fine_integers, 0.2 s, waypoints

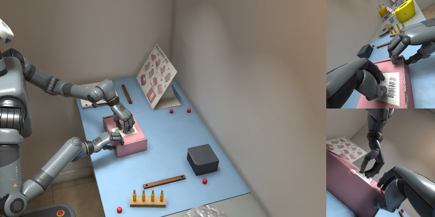R 474 -97 939, 71 13 -69, 68 13 72, 30, tips 16 23 123, 26 69 125, 6 70 125, -15 69 121. L 529 -15 952, 2 0 -100, -62 79 -1, 15, tips 17 -31 123, 25 -63 125, 6 -63 124, -14 -63 121. Base. Camera 229 -1274 2059, 30 74 -60, 94 -35 4
47438,-9668,93874,15949,19286,8168,2960,1605,2340,12328,2555,6937,12488,560,6962,12454,-1459,6939,12061,52861,-1536,95169,-10206,29554,-135,1479,1675,-3147,12339,2493,-6274,12453,560,-6279,12430,-1403,-6329,12102,0,0,0

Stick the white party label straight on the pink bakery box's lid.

47577,-9618,93736,15966,19277,8167,2915,1702,2434,12429,2589,6941,12487,560,6968,12450,-1505,6940,12058,51067,-1454,94857,-10251,29624,-36,2096,1775,-2547,12439,2494,-6474,12453,560,-6379,12430,-1403,-6429,12102,9,0,0
